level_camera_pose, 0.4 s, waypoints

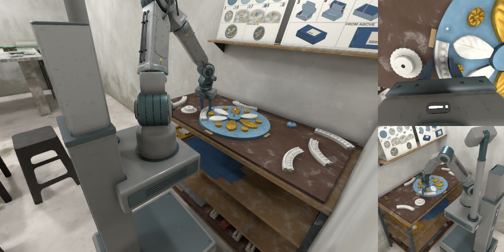R 106 402 937, 8 98 15, 86 0 -50, 41. Base. Camera 458, 1 49 87, 100 -2 0
R526601484508598515586500450041 B500500500

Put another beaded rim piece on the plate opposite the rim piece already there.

R517594493505600508585500448041
